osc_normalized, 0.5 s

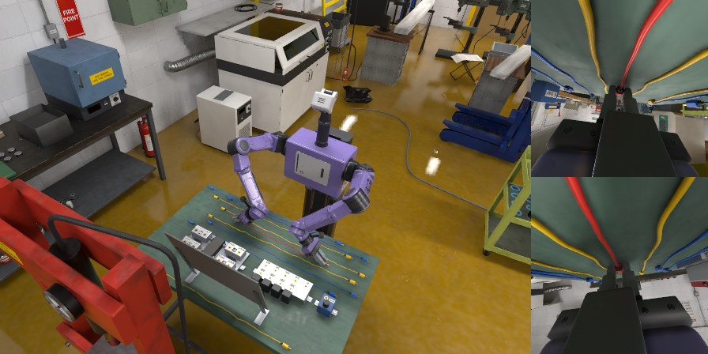R 431 -271 871, 2 -73 -68, 100 3 0, 15. L 414 248 870, -2 73 -68, -100 -3 0, 15. Base. Camera 1423 556 2244, -64 -42 -64, -56 83 2

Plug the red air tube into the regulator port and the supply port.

[0.105, 0.377, 0.398, 0.155, -0.015, -0.209, 1.00, 0.090, 0.063, 0.306, -0.146, -0.023, 0.338, 0.99, 0.000, 0.000, 0.000]
